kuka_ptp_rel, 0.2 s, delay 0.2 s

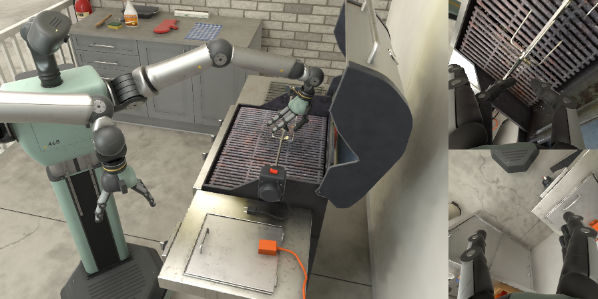R joints 130 0 -110 89 -71 41 89, 482 60 294, 0 0 -100, 0 100 0, 126, tips 0 -75 145, 23 74 147, 0 74 147, -23 74 147. L joints 139 53 133 49 9 81 23, 331 793 217, -13 -19 -97, 17 96 -21, 23, tips 0 21 145, 23 -98 133, 0 -20 146, -23 -100 132. Torso joints 788. Camera 1251 -64 1056, -68 40 -61, 51 86 -1

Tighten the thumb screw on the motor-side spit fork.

R: PTP_REL {A1 0.00, A2 0.04, A3 0.01, A4 0.05, A5 0.01, A6 -0.02, A7 0.02}
L: PTP_REL {A1 -3.06, A2 0.85, A3 1.27, A4 -0.34, A5 -0.06, A6 -0.64, A7 0.13}
L: GRIP(23.7)
